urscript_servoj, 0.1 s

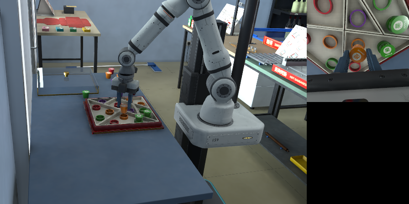R joints 103 18 124 0 38 108, -37 -404 859, 0 0 -100, 52 86 0, 37. Torso joints 415. Base. Camera 1273 -683 1478, -87 27 -40, 26 96 9
servoj([1.8049, 0.3186, 2.1681, -0.0038, 0.6580, 1.8807])
rq_move(170)
set_torso([0.415])
set_base([0.000, 0.000, 0.0000])

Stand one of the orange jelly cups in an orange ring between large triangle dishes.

servoj([1.8057, 0.3234, 2.1706, -0.0037, 0.6512, 1.8802])
rq_move(184)
set_base([0.000, 0.000, -0.0001])
